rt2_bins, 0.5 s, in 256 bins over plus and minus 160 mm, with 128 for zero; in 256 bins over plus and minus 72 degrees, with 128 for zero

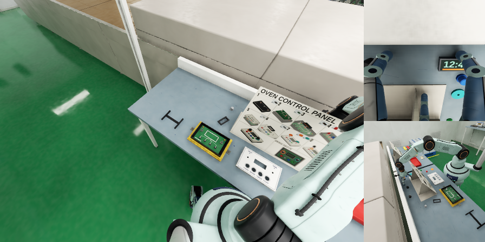R 441 -469 871, -2 1 -100, -86 -51 1, 140, tips 0 -78 147, 68 39 147, -68 39 147. Base. Camera 38 218 1536, 51 6 -86, 12 -99 0

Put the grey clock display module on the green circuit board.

0 125 119 148 128 128 128 45 128 138 128 120 123 128 137 123 128 128 128 128
